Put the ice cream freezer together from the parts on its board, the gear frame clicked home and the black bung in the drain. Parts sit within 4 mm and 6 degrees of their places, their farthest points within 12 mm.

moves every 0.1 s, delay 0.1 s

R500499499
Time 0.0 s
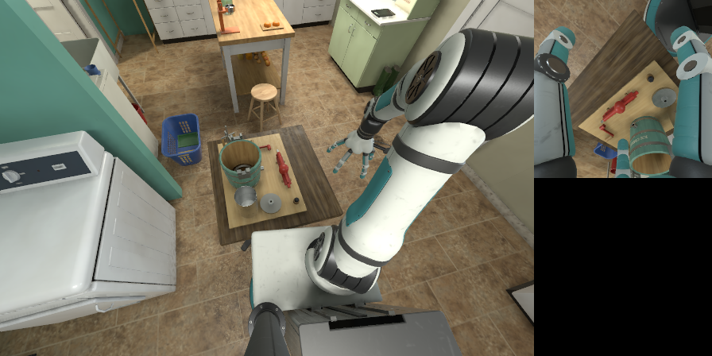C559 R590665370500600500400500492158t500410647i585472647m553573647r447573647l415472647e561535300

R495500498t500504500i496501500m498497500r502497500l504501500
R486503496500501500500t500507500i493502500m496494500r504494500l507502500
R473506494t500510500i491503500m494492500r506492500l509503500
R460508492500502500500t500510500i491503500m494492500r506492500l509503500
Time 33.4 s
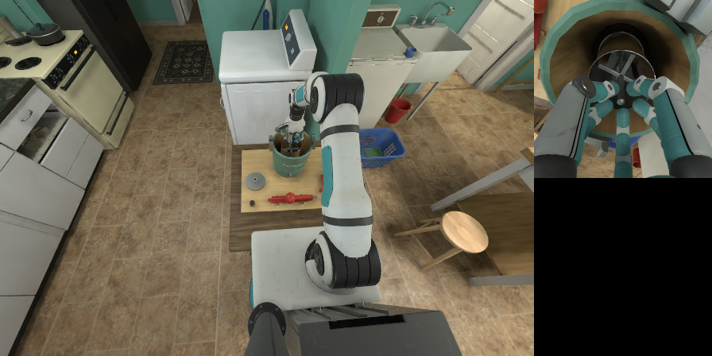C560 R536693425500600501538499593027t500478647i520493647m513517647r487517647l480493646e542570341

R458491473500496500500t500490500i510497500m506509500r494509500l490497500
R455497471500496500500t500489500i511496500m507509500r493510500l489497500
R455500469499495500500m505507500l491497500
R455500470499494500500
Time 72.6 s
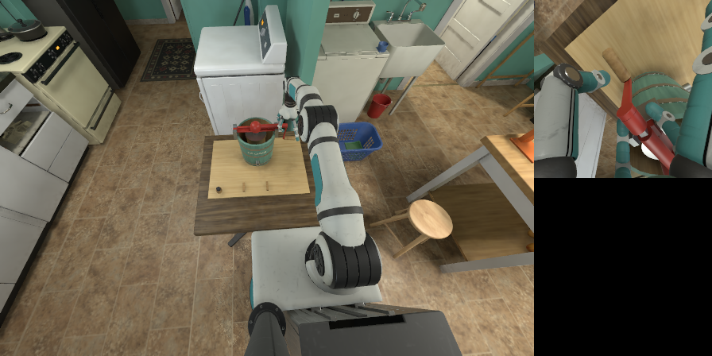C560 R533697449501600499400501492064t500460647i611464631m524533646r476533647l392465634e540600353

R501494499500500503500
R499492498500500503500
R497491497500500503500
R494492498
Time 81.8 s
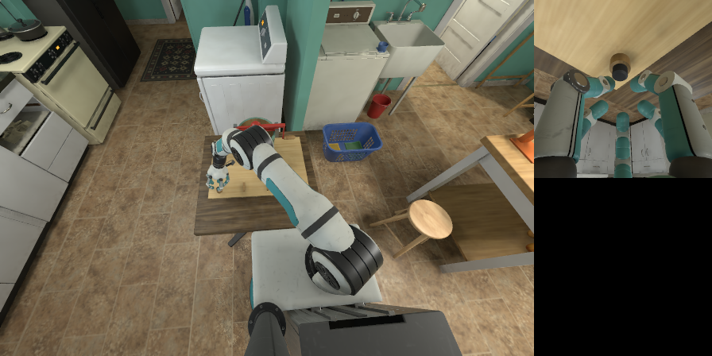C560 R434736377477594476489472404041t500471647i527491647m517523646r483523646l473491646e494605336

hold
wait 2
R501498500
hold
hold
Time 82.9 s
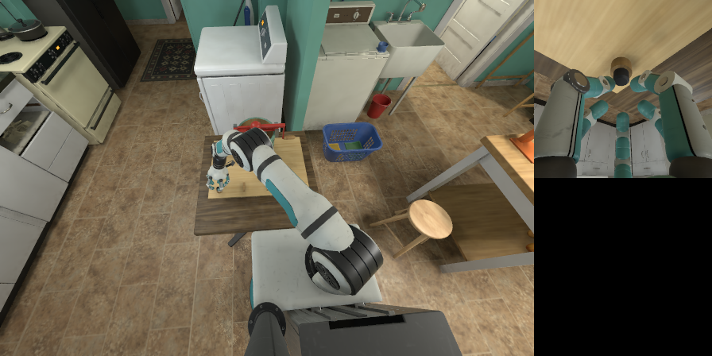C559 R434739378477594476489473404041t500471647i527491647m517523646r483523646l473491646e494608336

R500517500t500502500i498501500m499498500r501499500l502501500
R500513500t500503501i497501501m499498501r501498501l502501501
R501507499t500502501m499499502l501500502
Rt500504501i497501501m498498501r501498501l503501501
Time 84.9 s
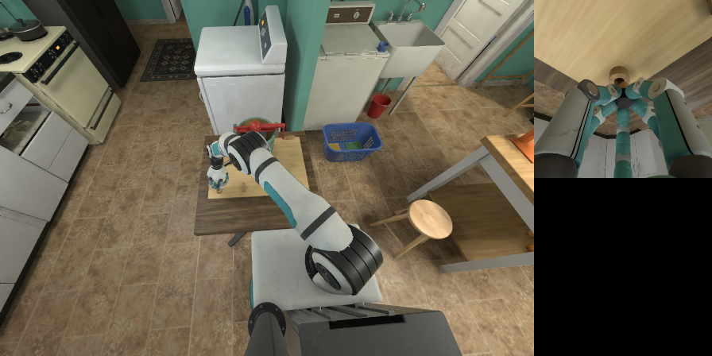C559 R436739379490597480495479402019t500483647i518495645m511514647r490514646l485495646e491609334

R518494503508492485500
R519497502508492485500
R519498502509492485500
R518498502509492485500i492501496m490490493r506491495l511504494
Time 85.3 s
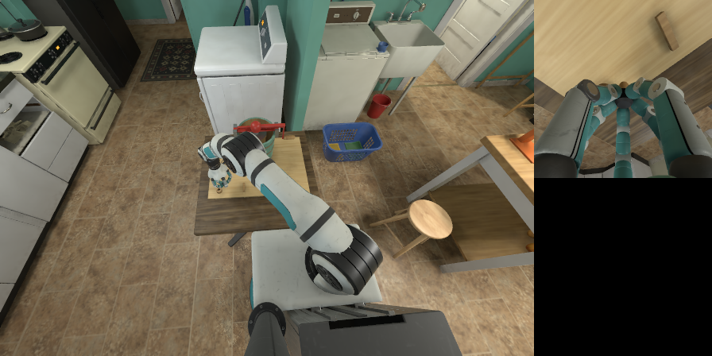C559 R444737381514599491504491401019t500483647i518495645m511514647r490514646l485495646e488607331

R516498502509492486500
R516498502510492486500
R517498501510492486500
R519498501510492486500
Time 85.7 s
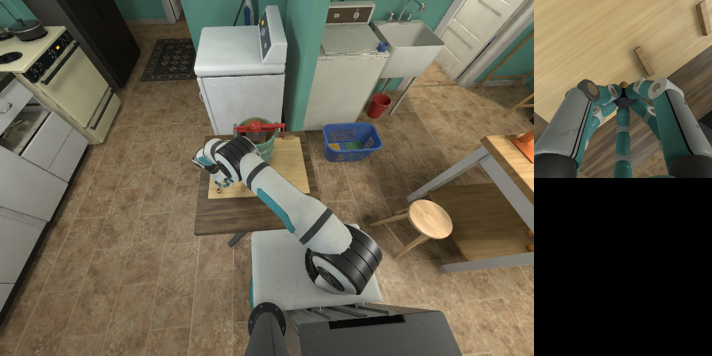C559 R452736383534594508516503401019t500483647i518495645m511515647r490514646l485495646e484607327

R519499502510491487500
R519499502510491487500
R518499502510491487500
R517498501510490488500
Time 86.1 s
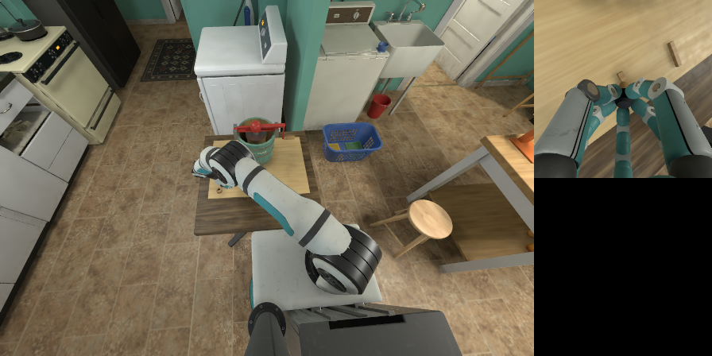C559 R460736385550583527530513405019t500483647i518495645m511515647r490514646l485495646e481608324

R517498501511490488500
R518498502511490489500
R519499502510489489500
R520499502510488490500
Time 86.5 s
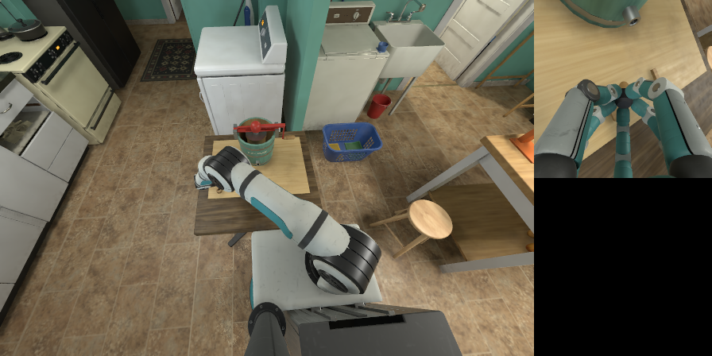C559 R467735386558567547546520414019t500483647i518495645m511515647r490514646l485495646e479610321

R521499502510487490500
R522499502509487490500i493500497m489490493l511505494
R523499503509487491500
R524498504509486492500
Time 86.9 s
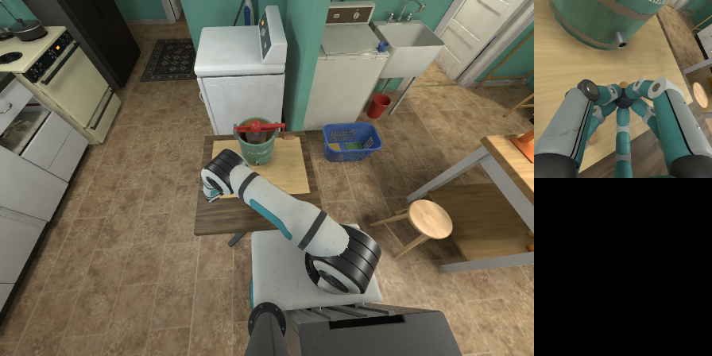C559 R476735388556550566565523427019t500483647i518494645m511515647r490514646l485495646e478612320

R524499505508484494500
R524502508508484496500
R523505512508484499500
R518509515507483502500
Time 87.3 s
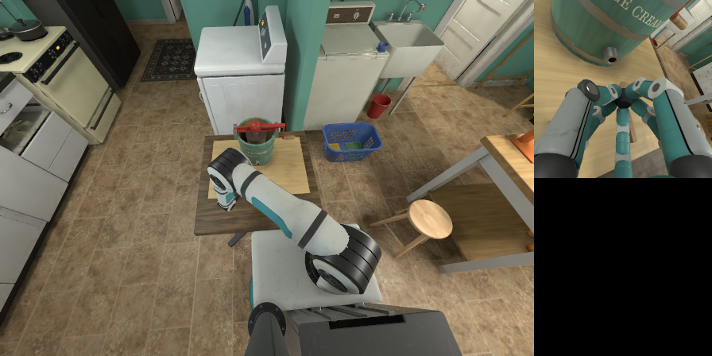C559 R486735392543537583581524447019t500484647i517494645m510515647r490514646l484495647e480613323

R513512518507484505500
R508514518506485508500
R503513517505487509500
R501510513504490507500
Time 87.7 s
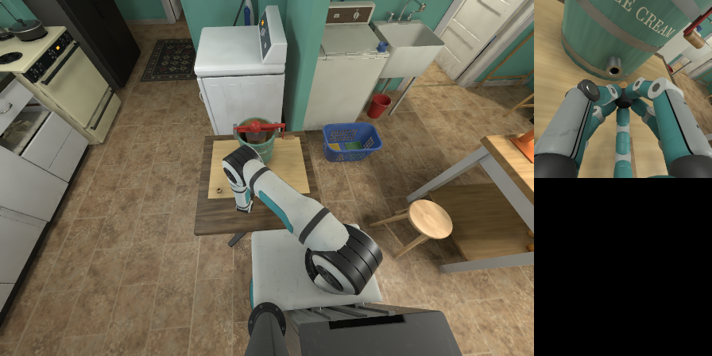C559 R491740400520530593589534470019t500484647i517494645m510515647r490514646l484495647e488620331

R501507510502493505500
R501503505
hold
R500499499
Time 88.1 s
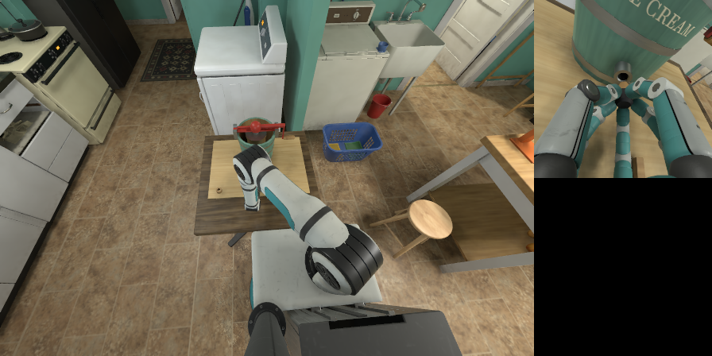C559 R490744404508528596589542481019t500484647i517494645m510515647r490514646l484495647e493625335

hold
R501499500
R500497504
R499496508498501500500
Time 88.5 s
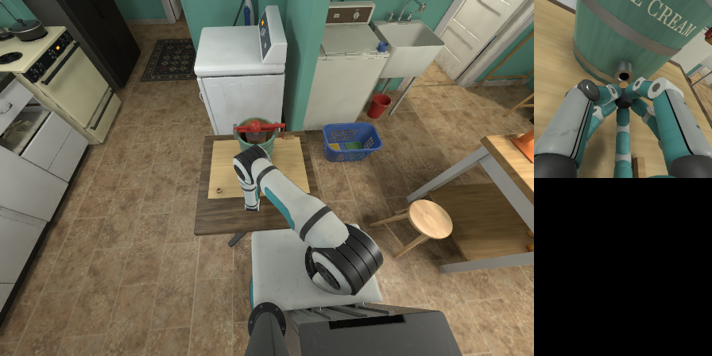C559 R490744404508528596589542481019t500484647i517494645m510515647r490514646l484495647e493625335

R499497509
R500498507
R500499506
R500499507
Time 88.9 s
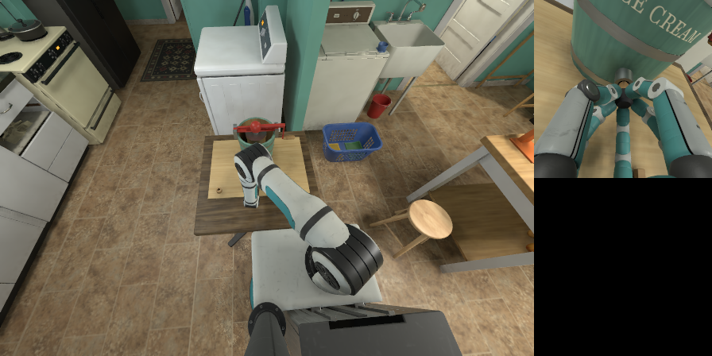C559 R490743408509529595589541479019t500484647i517494645m510515647r490514646l484495647e494624336

R500498508
R500498510
R500498511
R500498511
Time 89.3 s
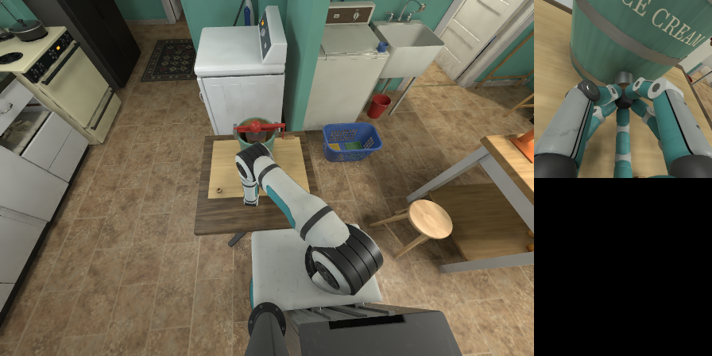C559 R489743411509530595589541479019t500484647i517495645m510515647r489514646l484495647e495624337

hold
Rt500510495i494499497m490489492r507491494l511506493
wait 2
R501498502t500505497i497500499m495494496r504495497l506503497
R501498500t500499500i500500501m500500501r500500501l500500501
